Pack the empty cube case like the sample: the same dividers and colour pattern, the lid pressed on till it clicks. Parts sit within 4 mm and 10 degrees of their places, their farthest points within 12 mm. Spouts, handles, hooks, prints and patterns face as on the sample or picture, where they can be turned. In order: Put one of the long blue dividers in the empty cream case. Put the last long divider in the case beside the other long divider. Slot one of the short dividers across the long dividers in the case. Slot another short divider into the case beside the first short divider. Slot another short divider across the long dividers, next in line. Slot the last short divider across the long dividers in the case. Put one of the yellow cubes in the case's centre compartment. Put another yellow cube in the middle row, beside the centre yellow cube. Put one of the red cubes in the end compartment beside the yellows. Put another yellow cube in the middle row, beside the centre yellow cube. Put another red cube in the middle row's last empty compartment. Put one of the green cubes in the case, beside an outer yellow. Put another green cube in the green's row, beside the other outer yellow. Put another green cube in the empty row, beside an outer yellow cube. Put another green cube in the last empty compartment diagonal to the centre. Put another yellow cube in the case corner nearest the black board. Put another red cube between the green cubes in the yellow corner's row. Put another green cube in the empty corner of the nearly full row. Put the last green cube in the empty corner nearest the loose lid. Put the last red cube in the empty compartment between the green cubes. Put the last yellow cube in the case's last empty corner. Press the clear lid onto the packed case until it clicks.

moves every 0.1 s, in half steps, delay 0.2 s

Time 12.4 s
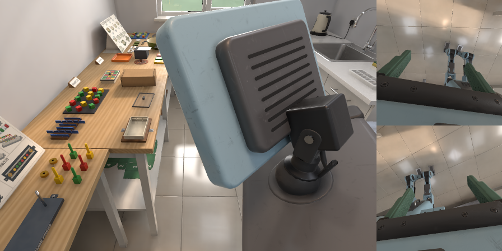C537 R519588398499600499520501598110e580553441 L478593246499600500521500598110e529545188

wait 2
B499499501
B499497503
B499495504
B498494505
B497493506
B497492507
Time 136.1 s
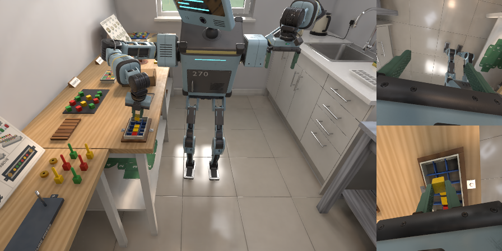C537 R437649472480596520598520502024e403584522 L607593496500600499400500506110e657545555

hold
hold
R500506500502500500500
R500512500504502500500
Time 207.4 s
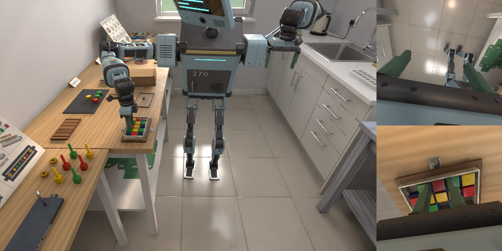C537 R429658466499600501500499600034e396589532 L607593496500600499400500506110e657545555

R483446521500508500500
R463452547500516500500
R447466568500522500500
R436482581500526500500
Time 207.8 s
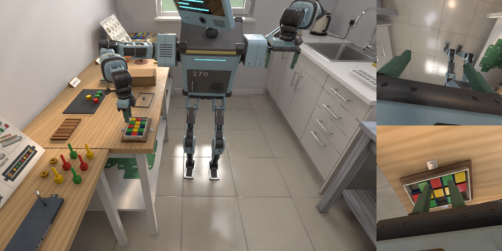C537 R426649469499600501504499600034e394588535 L607593496500600499400500506110e657545555

R434492583500526500500
R436498583500526500500
R436498583500526500500
R434500583500528500500
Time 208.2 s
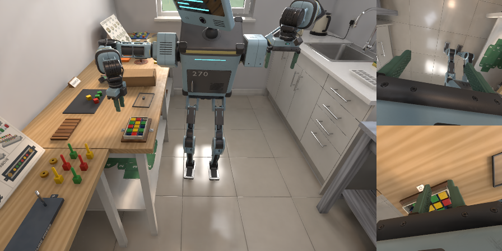C537 R412645486499600501524500597034e387592555 L607593496500600499400500506110e657545555

R436500583500528500500
R436500583502526500500e506540584
R436500581502526500500
R436500581500526500500
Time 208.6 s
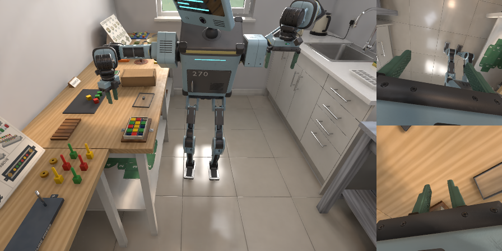C537 R398645504500600500543500590034e385603576 L607593496500600499400500506110e657545555

R436500581500526500500
R436502583500528500500e523514575
R436502583500528500500e523490571
R438500583502526500500e525492566
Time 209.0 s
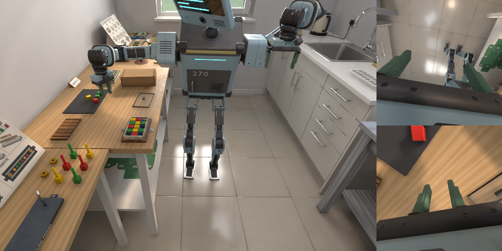C537 R384645522500600500561500580034e389612593 L607593496500600499400500506110e657545555

R438502581500526500500e524490556
R435508579500526500500e526494554
R441514574500524500500
R454524559500520502500
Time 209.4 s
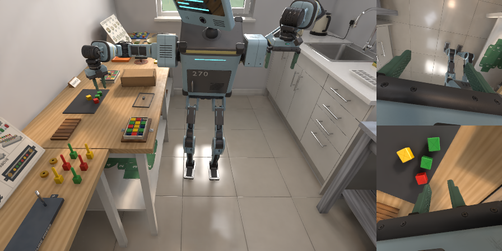C537 R370645540501600500576500565034e394610608 L607594496500600499400500506110e657545555

R469534540500514502500
R485532519
R494522506
R500510500
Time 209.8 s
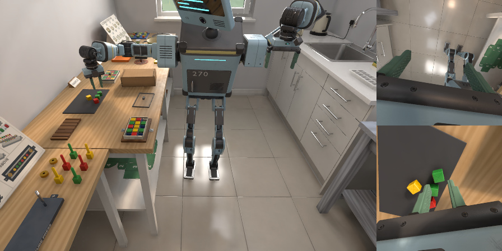C537 R361651552500600499584500555034e399611615 L607593496500600499400500506110e657545555

hold
hold
hold
hold
hold
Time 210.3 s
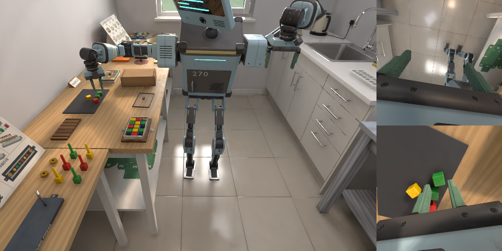C537 R360653552500600499583500555034e399612616 L607593496500600499400500506110e657545555

R500500498
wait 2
R498510502500502500500
R498520504500504500500
R498524504500504500500
R498524504502502500497
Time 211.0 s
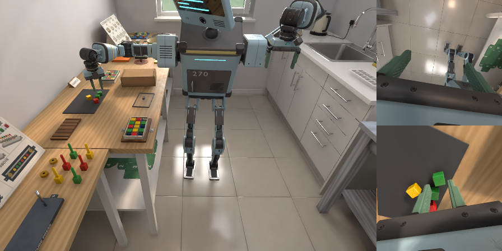C537 R360654552500600500584500555034e399612616 L607593496500600499400500506110e657545555

R498518502
R500512500500500500497
hold
R500500500500500500497
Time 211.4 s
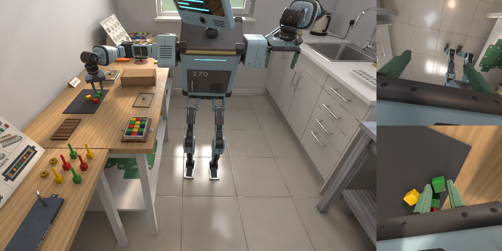C537 R360659552500600500585500553031e400613616 L607593496500600499400500506110e657545555

hold
R500500500500500500497
hold
R500496500
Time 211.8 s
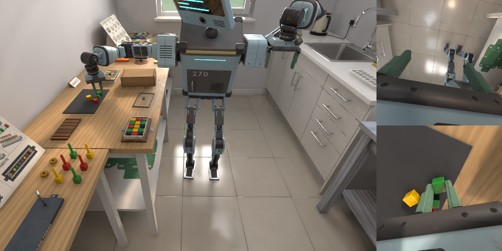C537 R360659552500600500585500553025e400613616 L607593496500600499400500506110e657545555

R500488500
R500474498
R504454496
R513442483498496500500
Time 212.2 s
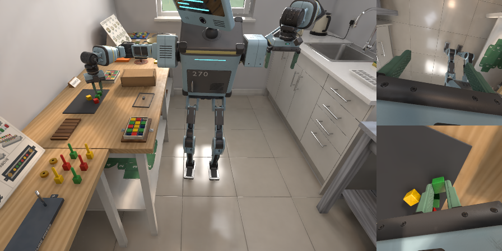C537 R360658552500600500585500553024e400613616 L607593496500600499400500506110e657545555

R531448454496486500500
R547464428496480500500
R556480416496476500500
R558492412496476500500
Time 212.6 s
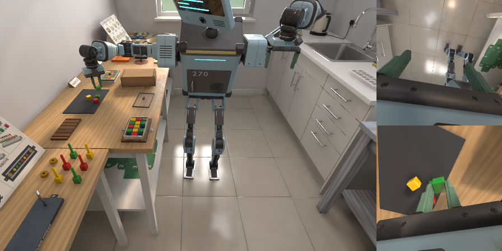C537 R363648548500600499582501557024e398611614 L607593496500600499400500506110e657545555

R558498412496476500500
R560500411494474500500
R560500411494474500500
R560500411494474500500
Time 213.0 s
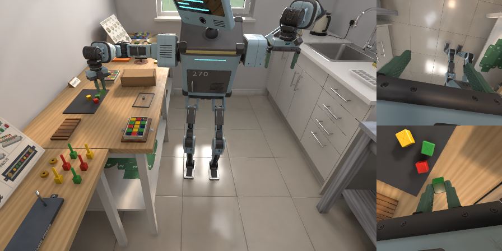C537 R376645529500600496571503571024e392609603 L607593496500600499400500506110e657545555

R558500412494476502500
R558500412494476502500
R560500411494474502500
R560500413494476502500
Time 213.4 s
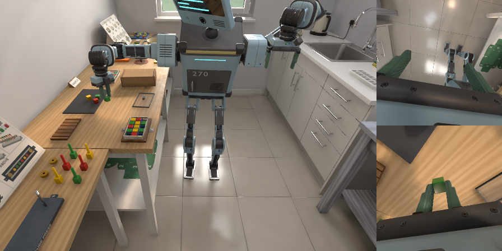C537 R389645510500600492556507583024e387606589 L607593496500600499400500506110e657545555

R560500413494476502500
R558500414494476502500
R560500411494474502500
R560502411494474502500
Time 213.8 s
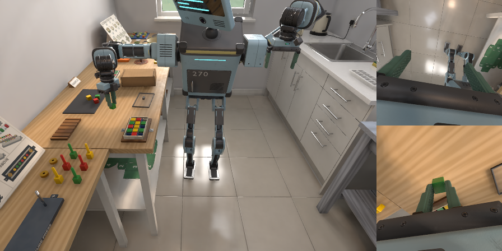C537 R402645490500599488539511592024e385600571 L607593496500600499400500506110e657545555

R560500411494476504500e518482411 Le502500500
R558500414494476504500
R558504414494474504500
R554508420494476504500
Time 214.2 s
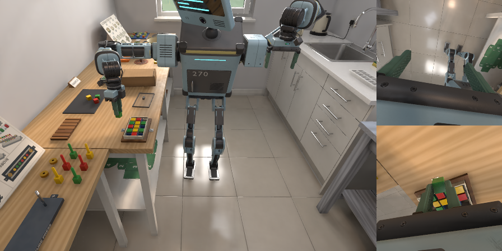C537 R415645471500599484520515597024e388594551 L607593496500600499400500506110e657545555

R545516435496482502500e527486436
R531520454496488502500e521492456
R514522477e511498479
R504520496
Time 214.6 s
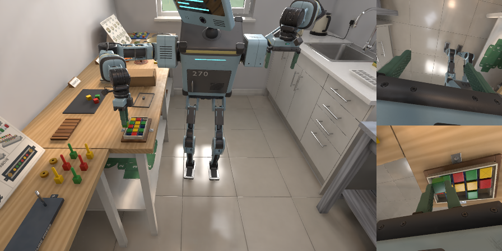C537 R427647454500598481503518598024e395591533 L607593496500600499400500506110e657544555

R500508500
hold
hold
R498506500
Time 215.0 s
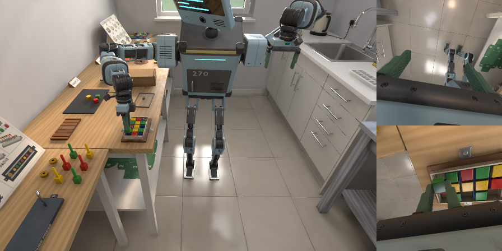C537 R429650451500598480501520598024e396591530 L607593496500600499400500506110e657544555

R498514500502500502500
R498516500
R500514498
R496510498e502494496
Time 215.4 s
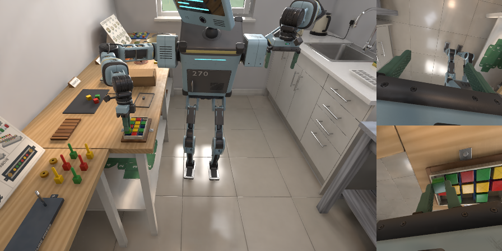C537 R429652451499598481501519598024e396591530 L607593496500600499400500506110e657544555

R494508498e500490498
R496506498e502496496
R498506500e502500498
R500504502
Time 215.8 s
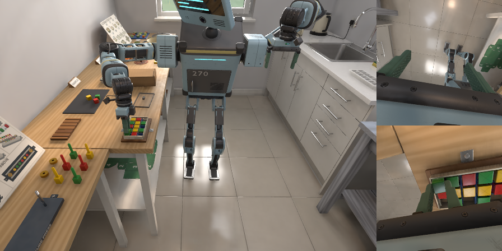C537 R428655451499598481501519598024e397590529 L607593496500600499400500506110e657544555

R500506506502500502500
R500508504508500501500
R502508498518500499500
R502510494526500500500
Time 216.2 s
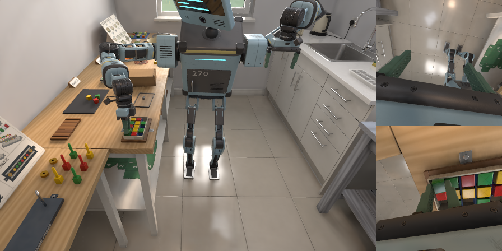C537 R428656452499598483501517598024e397590529 L607593496500600499400500506110e657544555

R504508494528500500500
R504504496518500499500
hold
hold
